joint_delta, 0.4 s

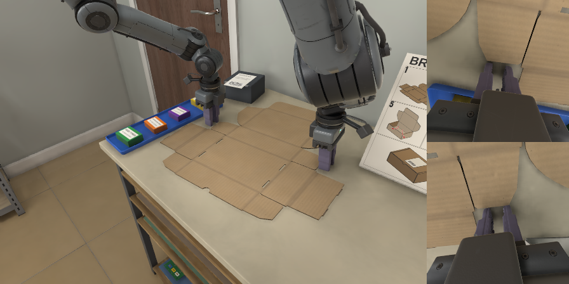R joints 24 11 -29 48 -37 -60 -38, 483 -202 13, 0 -5 -100, 100 6 0, 20. L joints 31 14 -43 43 -46 -52 -20, 484 206 13, 0 6 -100, -100 5 0, 19. Torso joints 617. Base. Camera -183 -434 560, 59 57 -57, 65 -76 -8

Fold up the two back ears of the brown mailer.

R406576401681655579539500 L497493501502502499507501 B500500500
